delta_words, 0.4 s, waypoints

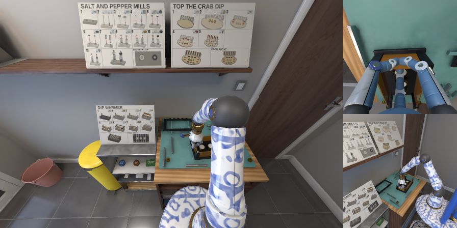R 162 682 460, 5 100 0, 45 -2 89, 0, tips 0 -8 145, 6 2 145, -9 5 146. Base. Camera 755, 0 65 76, 100 0 0

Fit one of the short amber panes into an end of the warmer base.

R right 0 tipaway 0 open 4t500498500i501501500m498502500 B500500500
